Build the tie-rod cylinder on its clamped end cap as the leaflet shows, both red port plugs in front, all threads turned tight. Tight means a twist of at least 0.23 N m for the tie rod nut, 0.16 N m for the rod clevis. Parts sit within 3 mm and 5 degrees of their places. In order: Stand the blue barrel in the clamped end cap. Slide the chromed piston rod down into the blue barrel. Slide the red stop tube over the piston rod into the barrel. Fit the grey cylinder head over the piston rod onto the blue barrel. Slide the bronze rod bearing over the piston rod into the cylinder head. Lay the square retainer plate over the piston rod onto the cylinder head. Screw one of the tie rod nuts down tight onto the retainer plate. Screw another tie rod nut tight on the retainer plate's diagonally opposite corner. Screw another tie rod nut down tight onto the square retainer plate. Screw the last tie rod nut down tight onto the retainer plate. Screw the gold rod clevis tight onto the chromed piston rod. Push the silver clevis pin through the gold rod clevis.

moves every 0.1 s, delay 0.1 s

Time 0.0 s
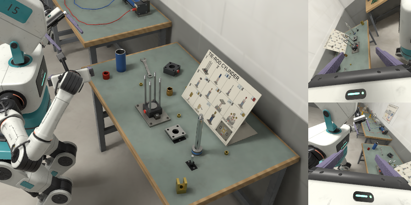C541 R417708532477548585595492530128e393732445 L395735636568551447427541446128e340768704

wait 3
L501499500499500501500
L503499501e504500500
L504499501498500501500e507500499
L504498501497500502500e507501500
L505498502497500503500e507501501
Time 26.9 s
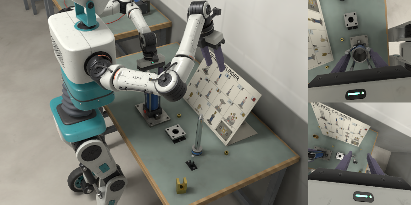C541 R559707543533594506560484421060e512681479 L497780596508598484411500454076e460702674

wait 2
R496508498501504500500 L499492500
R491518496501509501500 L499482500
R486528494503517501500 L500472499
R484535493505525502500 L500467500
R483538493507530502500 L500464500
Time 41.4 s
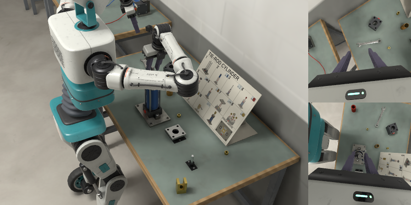C541 R495748598484594530588500547036e527699507 L472755704523595522519517403070e384697707

R503479497499502500500 L486548501504521505500
R511486490498504498500 L483548503507524506500
R520490481497508496500 L480545504509525506500
R531494472496514492500 L476539502509525506500
R540498465496520487500 L471533496508525507500
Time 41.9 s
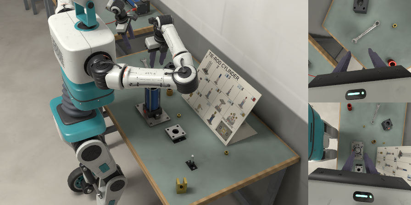C541 R502739592491596528593498538036e526693504 L462781705522595522475528407070e376703706

R543501461496524485500e487491469 L466527486502526507500
R544502461497527486500 L462522476495527508500
R543502461498529489500 L461520468487526508500
R542503461500529493500 L463519464482525508500
R541504461502529498500 L465518462481524506500
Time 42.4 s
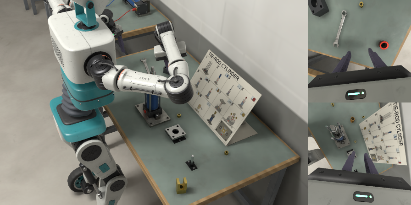C541 R525739572525595519597476491036e520691488 L443794693517598505430515430070e362704700

R539505460502529502500 L466519463483521504500e484501490
R538506460502528503500e485506478 L471519469490515502500e488502493
R538506462502527503500 L478517476496510501500
R538505462502525501500 L487515484500506500500
R537507462502522500500 L493513491501503500500
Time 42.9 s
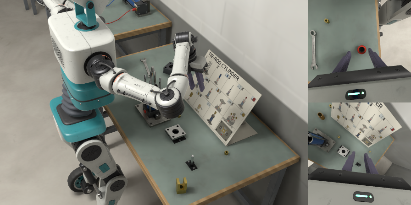C541 R547742550529595509579481442036e511695474 L428804676510598481412499453070e355704696

R535506466502518498500 L497507496
R530504471501514497500
R521503479500509497500
R514502487500505497500
R507501494
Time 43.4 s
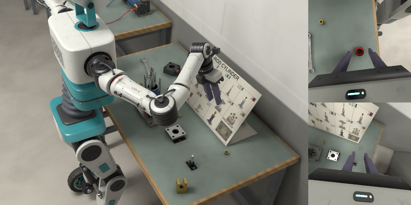C541 R563745535533594503560481422036e506698469 L427807675509598482411500454070e355704696

hold
R500500500
hold
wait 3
L502509499
L503517497
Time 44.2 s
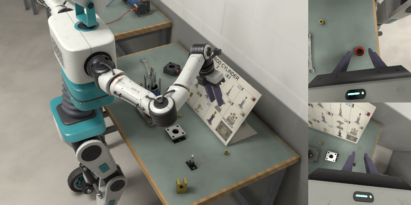C541 R564745534534594502559481422036e506699468 L427807675509598482411500454070e355704696

L502517496
L502511498
R500500500 L500506499
hold
L500500500
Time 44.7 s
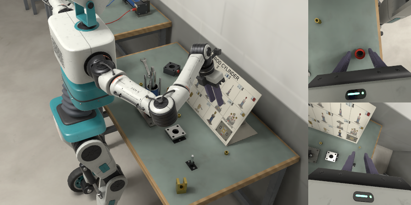C541 R564745534534594502559481422036e506699468 L428814674509598482411500454070e361706700

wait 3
L500500500500500500460
L500500500500500500460
L500500500500500500460
hold
hold
L500500500500500500460
L500500500500500500490
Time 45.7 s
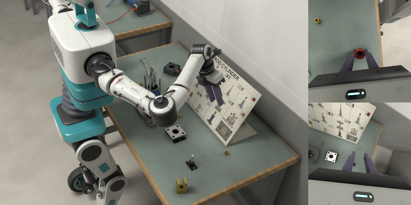C541 R564745534534594502559481422036e506699468 L428814674509598482411500454041e361706699

L500500500500500500490
L500500500500500500490
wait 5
L500491500
L502482500
L508479500
L517478499
L530474497
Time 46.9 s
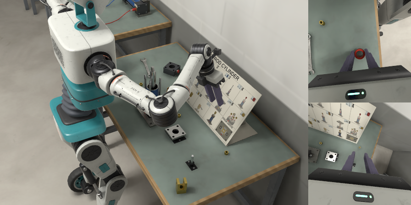C541 R564745534534594502559481422036e506699468 L429808674510598482411500454041e358705698

L539470495
L543468492
L544467489
Re499500500 L543467486e544491512
L541467483
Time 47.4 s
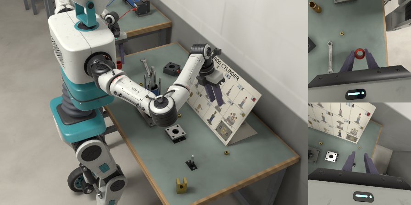C541 R564745534534594502559481422036e506699468 L450791670509598482411500454041e375705705

L540467481
L539467478
L537467475
L535466472
L533466470e543482493
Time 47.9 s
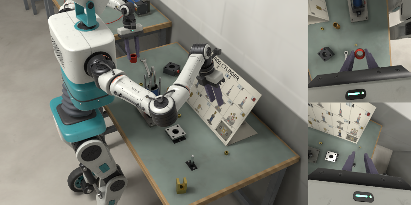C541 R564745534534594502559480422036e506699468 L471773659509598482411500454041e400698708

L530467468e542479489
L528467465
L525467462
L522468460
L520469459
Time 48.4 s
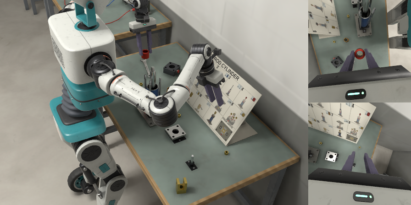C541 R564745534534594502559480422036e506699468 L488755641509598482411500454041e424687701

L517470456
L514472454e531478472
L510474453e528477470
L507475452
L504480454
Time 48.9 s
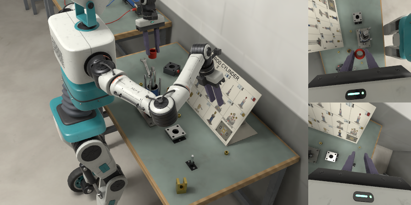C541 R564745534534594502559480422036e506699468 L496739617509598482411500454041e443676687

L501486458
L499494468
L498501478
L499507489
L500510497
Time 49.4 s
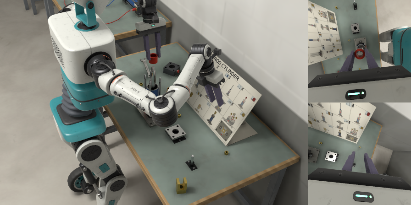C541 R564745534534594502559481422036e506699468 L497733597509598482411500454041e452670673

L500508500
hold
hold
hold
hold
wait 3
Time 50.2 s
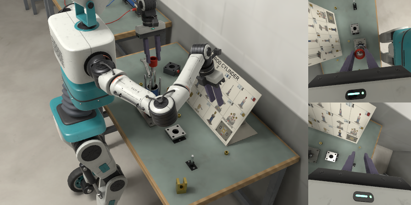C541 R564745534534594502559481422036e506699468 L497736596510598482411500454041e453672673

hold
L499505500
L498510500
L499513501500499500500
L500514500
L500512500
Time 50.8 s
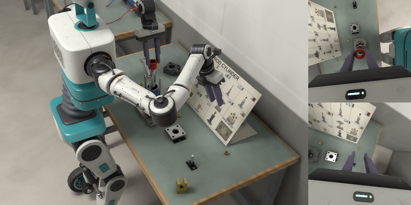C541 R564745534534594502559481422036e506699468 L497741596510598482412500453041e453673674

L500510500
L500508500
L500509500
L500514500
L500521500
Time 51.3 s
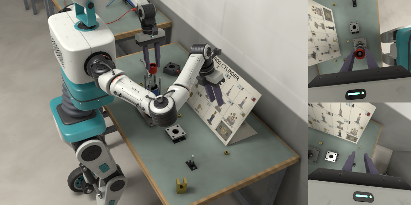C541 R564745534534594502559481422036e506699468 L497746596510598482412500453041e454676674

L500525500e503507500
L500525500
L500521500
L500517500
L500519500
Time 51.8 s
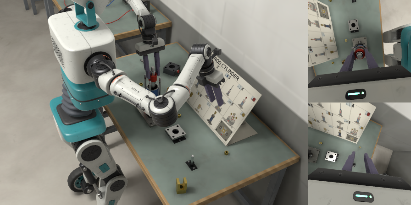C541 R564745534534594502559481422036e506699468 L497759596510598482412500453041e456680674

L500523500
L500524500
L500522500
L500516500
L500511500
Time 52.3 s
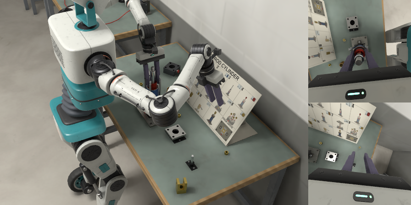C541 R564745534534594502559481422036e506699468 L497771596510598482412500453041e458686674

hold
hold
L500500500
hold
L500500500500500500511
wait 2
